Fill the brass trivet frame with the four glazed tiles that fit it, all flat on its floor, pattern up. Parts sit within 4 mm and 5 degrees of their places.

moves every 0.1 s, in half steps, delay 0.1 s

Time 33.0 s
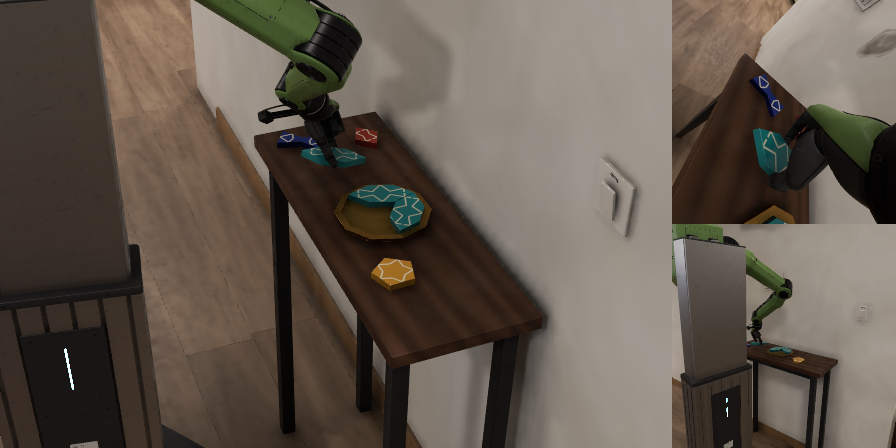C536 R499785704536593489507509599033t516513624i515578625m506544563r490542556e496691630

R515496454498560496500t500519497
R517498455498560492500i502481496
R518500453498560490500
R518502451500560490500
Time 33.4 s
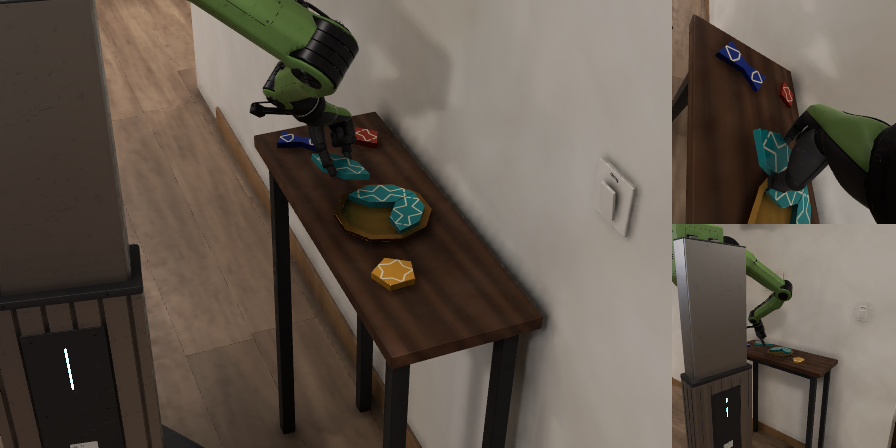C536 R503785692530591471553509584033t516513624i515578625m506545563r490543556e494694628

R520502447500558488500
R522504441502558486500
R522506437502556486500
R524508433502548486500
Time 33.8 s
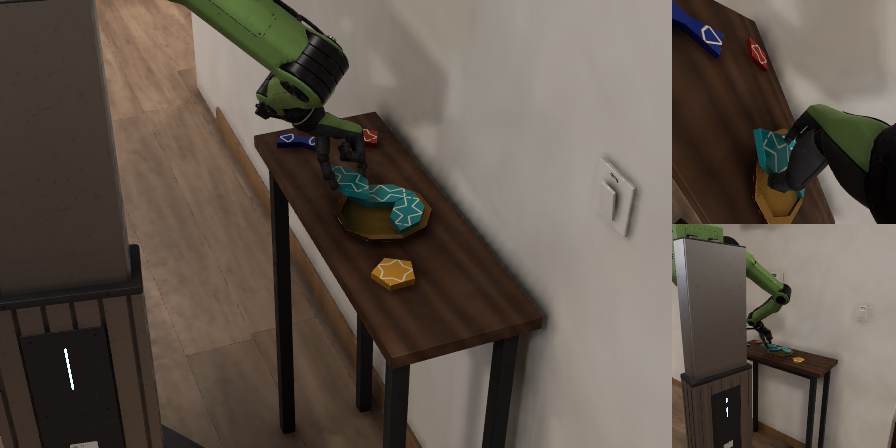C536 R507786681524589462581503559033t516513624i515578625m506545563r490543556e491697626

R524508435502540488500
R518508447502524492500
R511504464502512496500
R507502484
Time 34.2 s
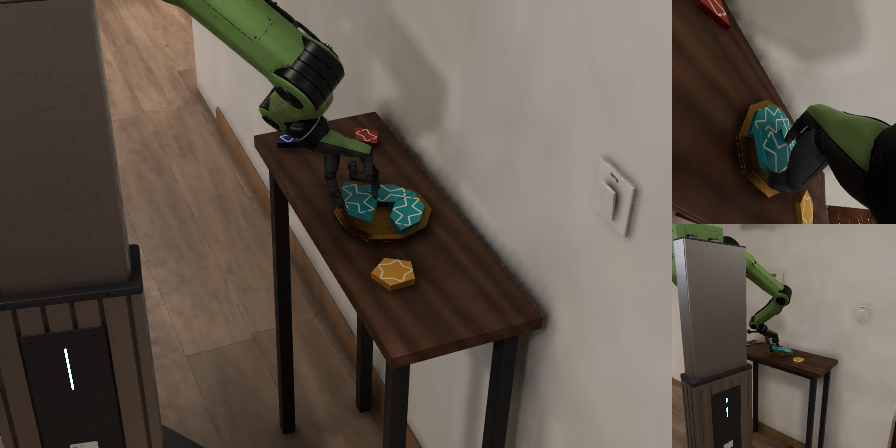C536 R511788668521589459593495537033t516513624i515577625m506545563r490543556e490698623

hold
R500498500498500500500
R498498500
hold
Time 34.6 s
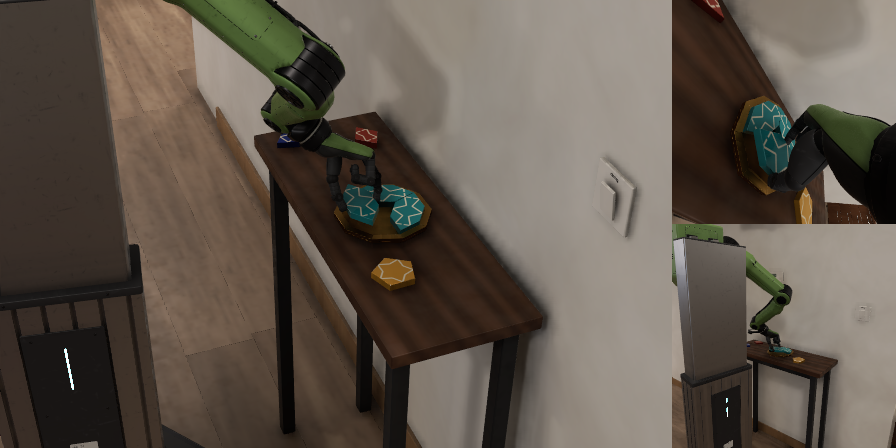C536 R512788668521588458593495537033t516513624i515577625m506545563r490543556e490698622

Rt499519498
hold
hold
R502506500500498502500
R502514500498496504500
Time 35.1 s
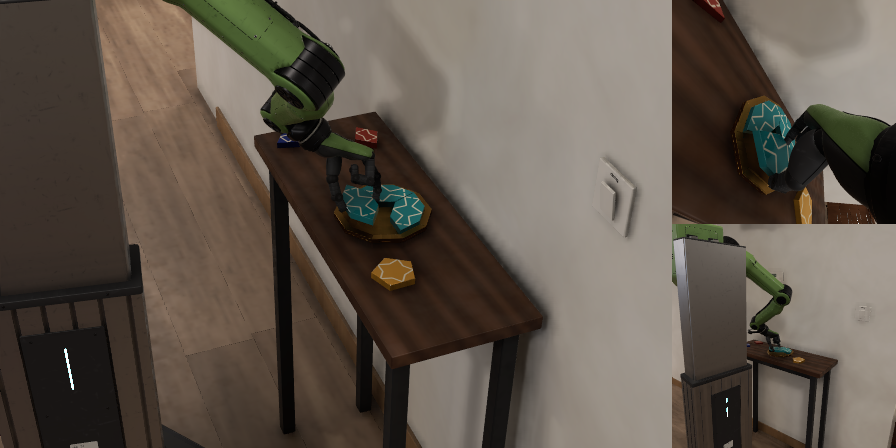C536 R512788668521588458593495537034t514512625i515577625m506545563r490543556e490698622

R502516500498496504500
R500514502
R500512502500500502500
R500510502500500502500
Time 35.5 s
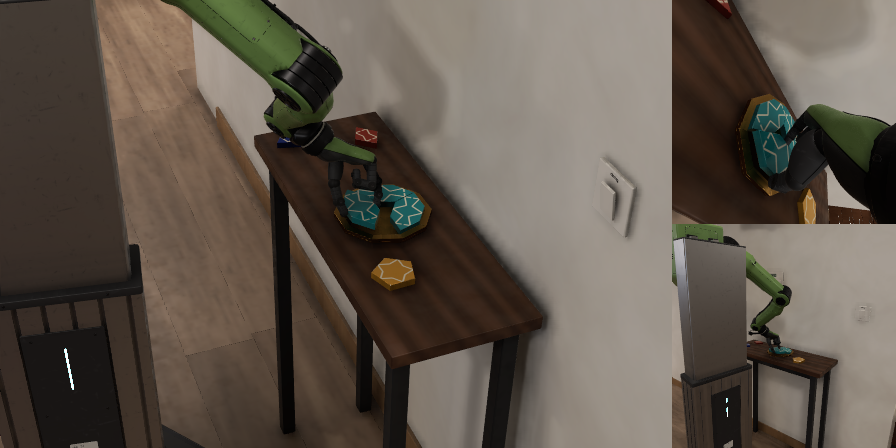C536 R512791668520588457592498539034t514512625i515577625m506545563r490543556e488700623

R500508502
R500506502
R498504500500500500500
R496502498t501515498i502486498
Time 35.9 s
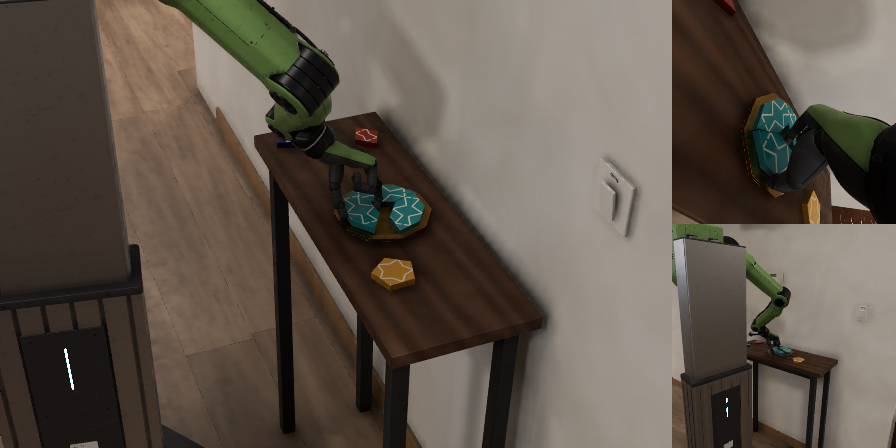C536 R512793668519588457592499539034t514512625i515577625m506545563r490543556e487701623

R496500498500500500500t500505500i500495500
Rt500499500i500501500
Rt501497500i500502500
R500500500t500496500i500502500
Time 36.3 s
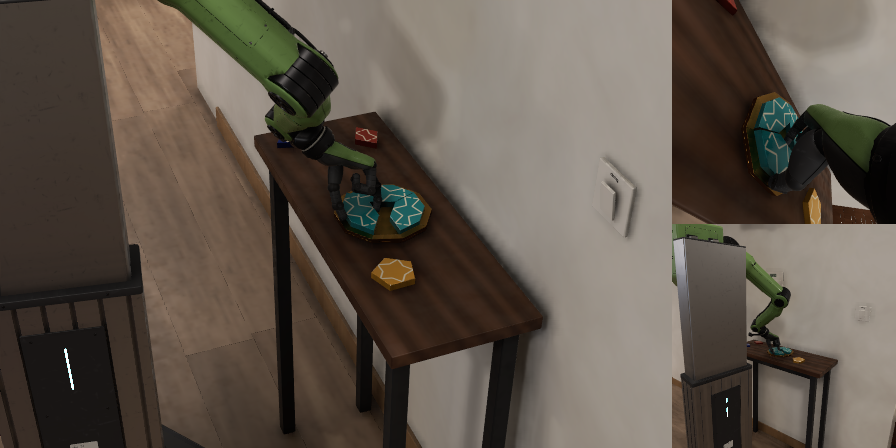C536 R512793668518588457592500539036t514511625i514579625m506545563r490543556e487701623

Rt501495500i500503500
Ri500505500m500499505r500498504
R500498500t501499500m500499506r500497506
R500484500500500496500t501501500m500500507r500498508
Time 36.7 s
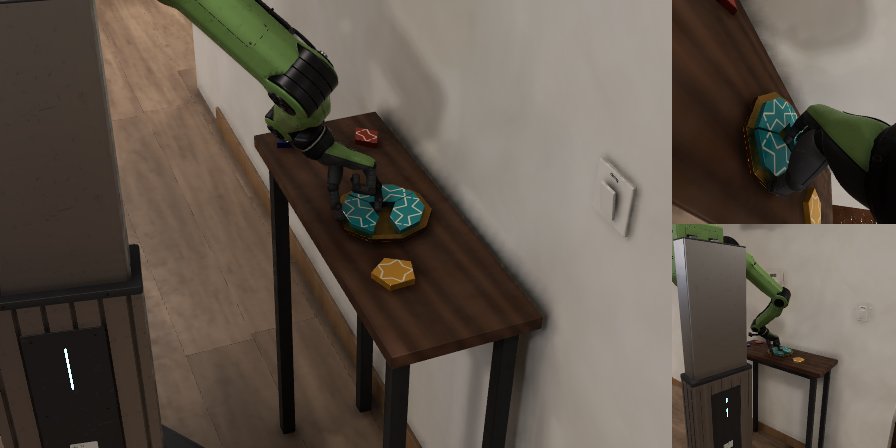C536 R512793668518588457592500539042t514507625i515583625m506544564r490542556e487701623

R498470504502502494500t500497500i500505500m500500506
R493464522508514490500t500488500i500513500m500500505r500500504
R487468546514528486500t500482498i501517499
R482480567518540489500t501485498i501513498m500500502
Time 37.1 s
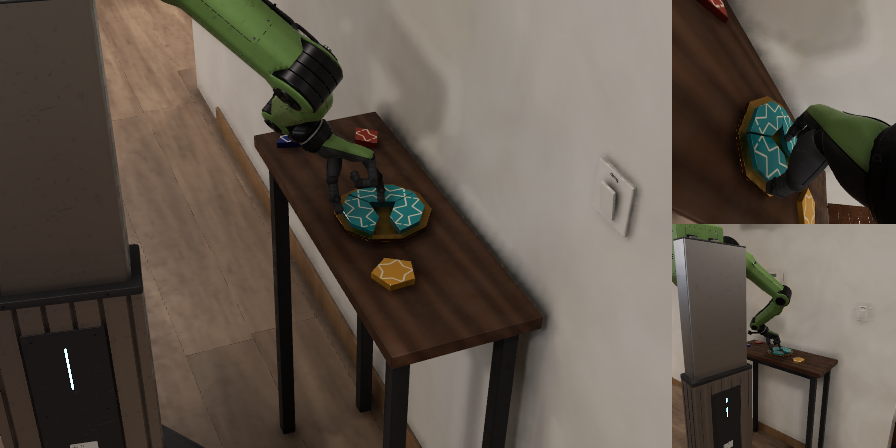C536 R511787671521589460594493532054t515500625i514594626m506544573r490540565e488701625

R480490577518544491500i501508499r500500501
R479496587518546493500t500497500i500504499
R479498593518546497500
R477500601516546501500
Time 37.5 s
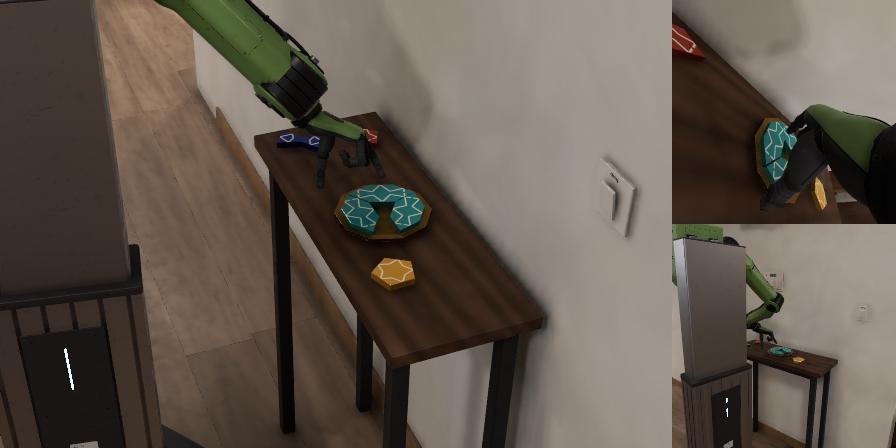C536 R506786688514593466599485500072t515488623i515605624m506544574r490540566e480713640

R477500605512542502500
R475500605510534508500
R477498597510526510500
R482498573508516508500
